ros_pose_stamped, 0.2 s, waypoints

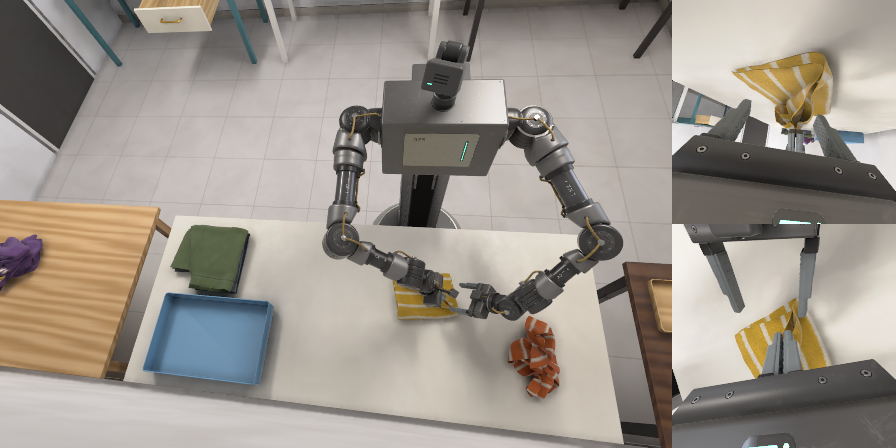R 502 56 906, 1 44 -90, 100 -9 -3, 2. L 493 114 885, -25 -70 -67, 92 -38 5, 88. Base. Camera 859 -123 2270, -41 -16 -90, -11 99 -12
right_pose: {position: {x: 0.5024, y: 0.0564, z: 0.9057}, orientation: {x: -0.720, y: -0.656, z: -0.155, w: 0.163}}
right_gripper: {position: 0.0024}
left_pose: {position: {x: 0.4930, y: 0.1138, z: 0.8855}, orientation: {x: 0.765, y: 0.502, z: -0.321, w: 0.245}}
left_gripper: {position: 0.0878}
base: {forward: 0.0000, left: 0.0000, turn_left: 0.000}

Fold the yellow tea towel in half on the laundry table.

right_pose: {position: {x: 0.5011, y: 0.0575, z: 0.9053}, orientation: {x: -0.720, y: -0.656, z: -0.155, w: 0.163}}
right_gripper: {position: 0.0031}
left_pose: {position: {x: 0.5061, y: 0.1006, z: 0.8872}, orientation: {x: 0.774, y: 0.485, z: -0.343, w: 0.221}}
left_gripper: {position: 0.0818}
base: {forward: 0.0002, left: 0.0000, turn_left: 0.000}
